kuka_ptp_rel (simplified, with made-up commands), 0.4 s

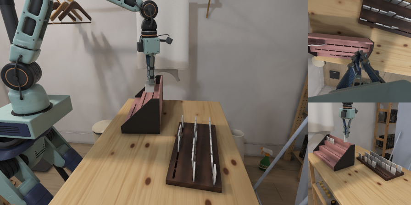R joints -20 21 -1 92 3 66 -7, 498 173 244, -1 3 -100, 43 -90 -3, 4. Torso joints 334. Base. Camera 647 -647 482, -15 91 -38, 99 15 -3

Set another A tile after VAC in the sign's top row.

PTP_REL {A1 -1.71, A2 3.02, A3 7.20, A4 -1.33, A5 0.19, A6 -3.23, A7 -29.71}
GRIP(0.0)
